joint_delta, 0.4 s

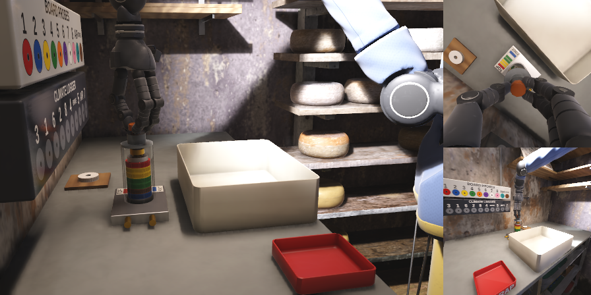R joints -2 146 -23 104 -49 47 27, 526 -732 1062, 0 0 -100, 10 100 0, 19, tips 0 -22 177, 15 19 178, -15 21 178. Torso joints 497. Base. Camera 1162 -108 1222, -82 -52 -24, -53 85 -1

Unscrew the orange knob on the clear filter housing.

R493517486505539505057485t500522490i500487495m500486495 T501 B500500500
